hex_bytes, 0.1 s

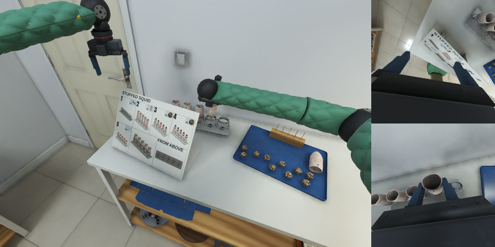R 144 457 737, 26 70 67, 94 -2 -34, 44. L -298 262 654, 0 100 0, 100 0 0, 110. Base. Camera 636, 0 63 77, 100 0 0

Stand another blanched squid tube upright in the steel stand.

7C580283C800800800AFF800800800800800800000800800800
